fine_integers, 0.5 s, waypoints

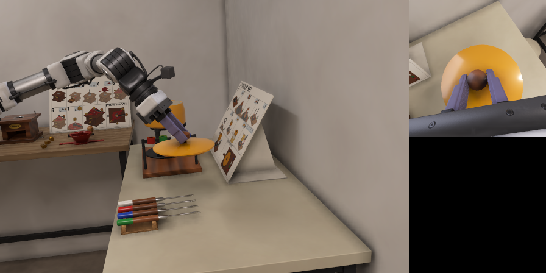R 860 -262 218, 61 -15 -78, -23 -97 0, 31. Base. Camera 810 -1151 445, 11 96 -25, 99 -13 -6
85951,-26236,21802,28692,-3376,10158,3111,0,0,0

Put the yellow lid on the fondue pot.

85424,-15641,28307,29453,-836,10364,2143,2,0,0
